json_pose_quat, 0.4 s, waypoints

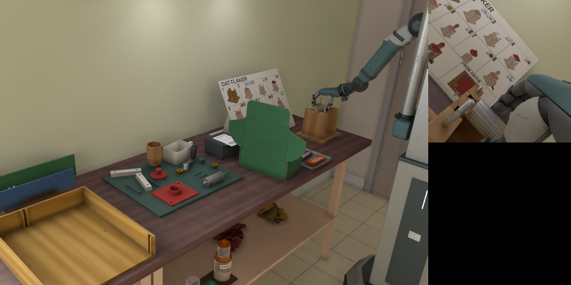R 38 617 949, 5 34 -94, -8 94 34, 46, tips 15 16 125, 21 78 126, 5 77 125. Base. Camera -1806 -365 1613, 68 62 -40, 69 -73 5
{"arm": {"position": [0.038, 0.617, 0.949], "rotation": [0.030, -0.037, 0.984, 0.173], "gripper": 0.046, "thumb": [0.015, 0.016, 0.125], "index": [0.021, 0.078, 0.126], "middle": [0.005, 0.077, 0.125]}, "base": [0.000, 0.000, 0.000]}

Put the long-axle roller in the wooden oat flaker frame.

{"arm": {"position": [0.053, 0.615, 1.111], "rotation": [0.026, -0.015, 0.969, 0.245], "gripper": 0.048, "thumb": [0.015, 0.015, 0.125], "index": [0.021, 0.078, 0.125], "middle": [0.004, 0.079, 0.125]}, "base": [0.000, 0.000, 0.001]}
